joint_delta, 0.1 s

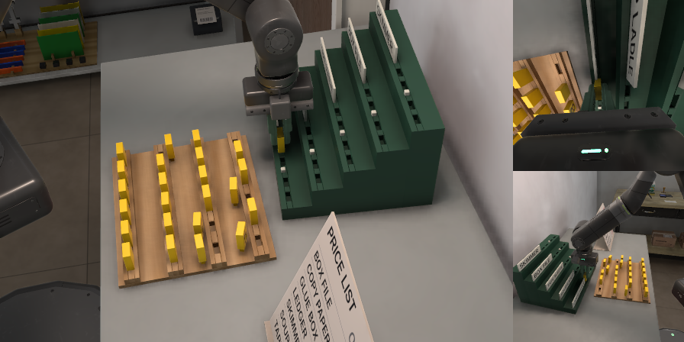R joints 23 53 78 0 49 -83, 548 -275 60, 0 0 -100, 87 -49 0, 11. Torso joints 527. Base. Camera 49 -1020 901, 36 60 -72, 82 -57 -6

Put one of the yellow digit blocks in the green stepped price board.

R500504502500495500515
